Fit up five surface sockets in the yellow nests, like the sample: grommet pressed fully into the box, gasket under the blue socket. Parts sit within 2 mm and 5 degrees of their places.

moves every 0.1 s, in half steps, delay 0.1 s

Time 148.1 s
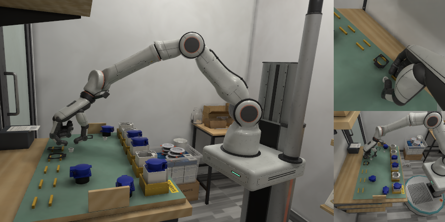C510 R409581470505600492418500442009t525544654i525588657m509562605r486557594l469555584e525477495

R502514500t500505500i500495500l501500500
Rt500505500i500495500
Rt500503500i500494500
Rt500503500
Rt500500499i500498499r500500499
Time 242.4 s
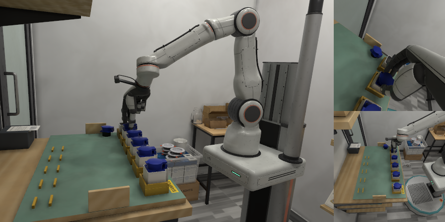C510 R462562505493600502462496593037t521536676i534594678m509593678r485561579l469559572e574452490

R500500500504502496500
R498500500510504496500
R498502498
R500504498
R500504498500500498500
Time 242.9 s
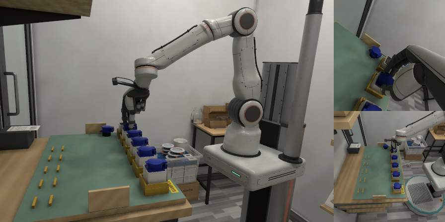C510 R462562505495600506464492593037t521536676i534594678m509593678r485561579l469559572e571453490

R498502496
R500502498496500502500
R502504504490500506500
R504504506
R502504504
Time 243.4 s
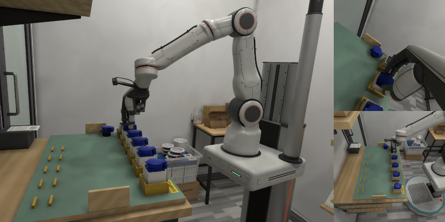C510 R462563504494600503464495593037t521536676i534594678m509593678r485561579l469559572e572452490

R502502502
Rt502518496i498490498m500493498
R502500502t501506499i499497499m500498499
Rt500499500i500501500m500501500
Rt500499500i500501500m500501500
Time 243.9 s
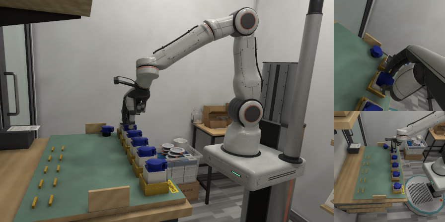C510 R462563505493600502464496593040t522534677i534596678m509595678r485561579l469559572e572452490

Rt500498500i500501500m500502500
Rt500498500i500502500m500502500
Rt500495500i500507500m500507500r500499502l500499502
Rt500493500i500509500m500509500
Rt500496500m500508500r500498508l501497507
Ri499503500r500498506l501498504
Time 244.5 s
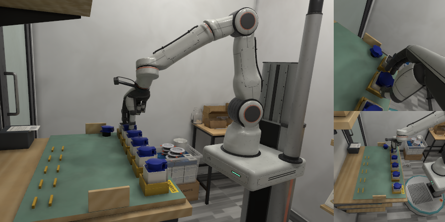C510 R462563505493600502464496593055t521527677i534604678m509603678r486559582l468558574e572452490

Rr500499504l501498507
Rr500500503l501499506
Rr500500503
Rr500500503
Rr500500503l501500502
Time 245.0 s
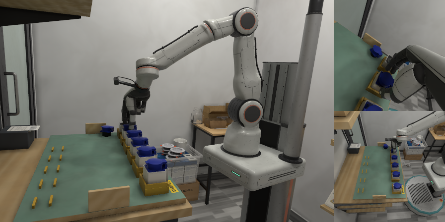C510 R462563505493600502464496593057t521527677i533606678m509606678r486558591l469555584e572452490

Rr500500503
hold
R502496500r500499502
R502476500500502500500
R494458506500506500500t500502500i500498500m500498500
R463466529498524498500t500506499i500497499m500497499r500500499l500500499
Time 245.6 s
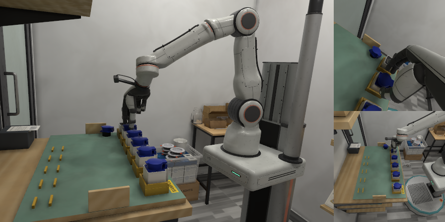C510 R461559505493600502466496594057t521528677i533605678m509606678r486557594l470555585e574452490

R432486552498546496500t500502500i500498500m500498500r500501500
R418506561498558494500r500501500
R424514556498558496500r500500501
R428518556500558496500
R434520552500554496500
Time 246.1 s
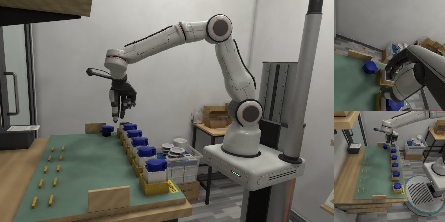C510 R444558518497600501509499600052t521530677i533603678m509604678r486557594l470555584e549460490

R437522548498550498500
R449530542498542500500
R465540531498530500500
R482534517500518500500
R494514506
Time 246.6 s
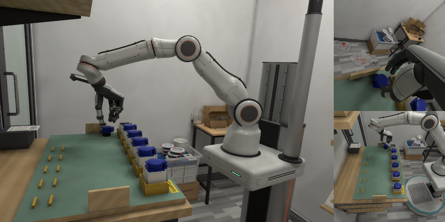C510 R431566529501600500546500589053t521530677i533603678m509604678r486557594l470555584e522480494

hold
hold
hold
hold
R502520500500498502500
R504536500t500503500i500497500m500497500
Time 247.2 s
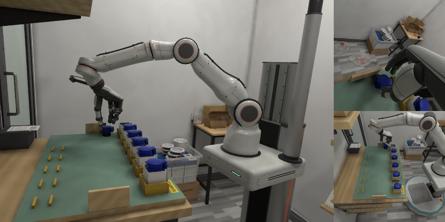C510 R430567529500600500547500588053t521530677i533603678m509604678r486557594l470555584e520482495

R504530500t500505500i500494500m500495500
R502508500t500505500m500495500
Rt500504500i500494500m500495500
Rt500504500i500494500m500495500
Rt500499500i500499500m500495500
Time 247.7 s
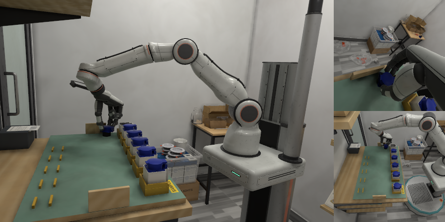C510 R430573529500600500547500588042t521534677i533597678m509598678r486557594l470555584e519482495

Rt500504499i500497499m500498499r500500499
R502496498t501513497i499494498m500496498r500500497l501501498
R504484496t501518496i499492498m499494497r500500496l501501496
R504470492r500500496
R504466494500498500500i499492498r500500496l501501496
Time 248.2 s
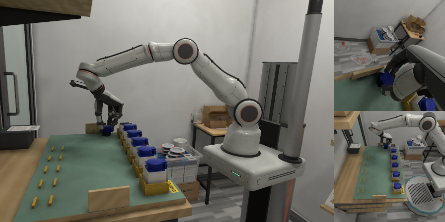C510 R430571528499600500547500589038t521536676i534595678m509595677r486557591l470556581e520481494

R506466498500496502500r500500496l501501497
R518452501500484508500r500501496l500501497
R532436501500472514500r500501496l500501497
R542430499500466516500t502518496i499491498m500492498r500501496l500501497
R556450500501468518500t502520495i499490497m500491497r500501496l500501497
